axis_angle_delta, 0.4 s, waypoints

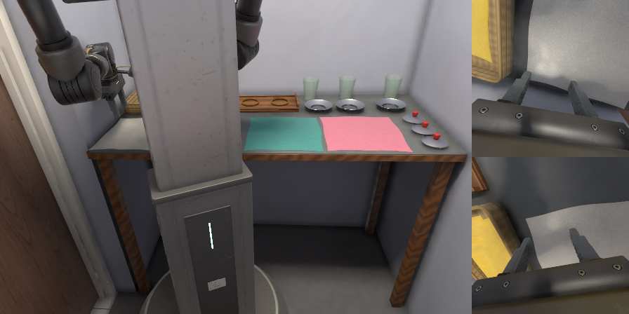R 417 2 72, 15 -7 -99, -89 42 -17, 65. L 492 163 73, 15 -8 -99, -89 41 -17, 65. Base. Camera -692 89 511, 82 -25 -52, -32 -95 -5

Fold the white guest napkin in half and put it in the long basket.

right position: -5.8 2.8 -5.1; rotation: 0.43 0.90 -0.01 9.2
left position: -5.8 2.8 -5.1; rotation: 0.45 0.89 -0.02 9.5
base: 0.0 0.0 0.0
